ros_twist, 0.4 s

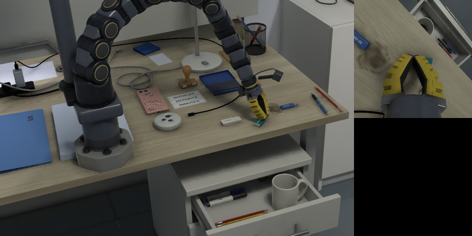R 481 -22 288, 27 -33 -91, -78 -63 0, 0. Camera -156 -1345 1170, 23 82 -52, 95 -31 -7

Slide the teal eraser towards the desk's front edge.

twist: {linear: {x: -0.016, y: -0.056, z: 0.000}, angular: {x: 0.06, y: 0.07, z: 0.67}}
gripper: {position: 0.000}
